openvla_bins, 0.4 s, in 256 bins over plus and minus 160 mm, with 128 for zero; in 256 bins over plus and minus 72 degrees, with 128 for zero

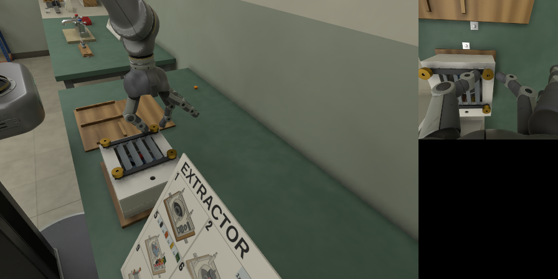R -165 -47 676, -1 77 64, 86 -32 40, 33, tips 0 -29 176, 30 124 157, 0 27 178, -30 124 157. Base. Camera 511, 5 -78 -63

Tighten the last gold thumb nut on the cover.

129 128 128 133 66 79 54 128 128 128 128 128 128 128 128 128 128 128 128 128 128 128
